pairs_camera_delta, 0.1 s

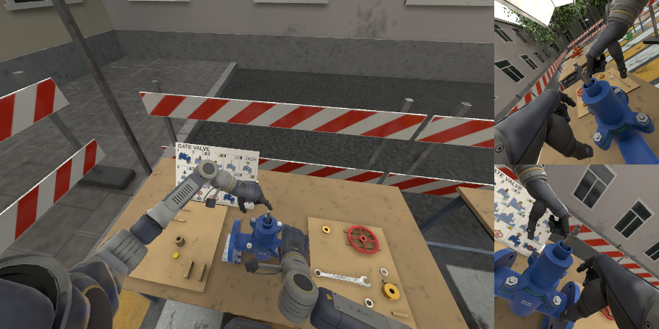R 120 252 611, 3 44 90, 26 -87 42, 57, tips 15 -3 125, 15 94 127, 6 43 75, -10 40 66, -21 39 60. L 36 164 691, 32 73 61, -94 18 28, 58, tips 15 2 124, 15 -97 125, 6 -44 74, -10 -40 66, -21 -39 60. Base. Camera 1566, 0 -71 -70

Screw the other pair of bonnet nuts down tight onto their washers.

R: position x=-5 y=+6 z=+3 rotation rx=-3.6 ry=+0.8 rz=+10.4 grip=-9 thumb thumb_x=+0 thumb_y=+7 thumb_z=-2 index index_x=+0 index_y=-7 index_z=-6 middle middle_x=+0 middle_y=+0 middle_z=+0 ring ring_x=+0 ring_y=+0 ring_z=+0 little little_x=+0 little_y=+0 little_z=+0 | L: position x=-4 y=-3 z=-7 rotation rx=-4.6 ry=-9.9 rz=-2.4 grip=-15 thumb thumb_x=+0 thumb_y=-11 thumb_z=-6 index index_x=+0 index_y=+12 index_z=-9 middle middle_x=+0 middle_y=+0 middle_z=+0 ring ring_x=+0 ring_y=+0 ring_z=+0 little little_x=+0 little_y=+0 little_z=+0 | base forward=+0 left=+0 turn_left=+0.0
